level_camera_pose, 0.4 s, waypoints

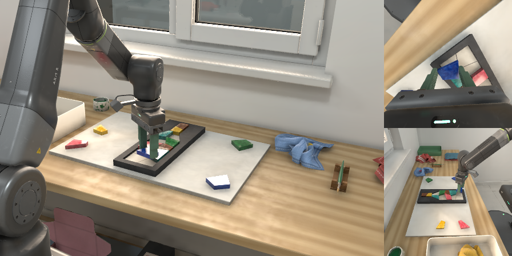R -103 533 1048, 0 100 0, -55 0 84, 51. Base. Camera 605, 1 41 91, 100 -3 0
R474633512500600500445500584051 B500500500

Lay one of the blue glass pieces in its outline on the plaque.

R473635512500600500432500573041
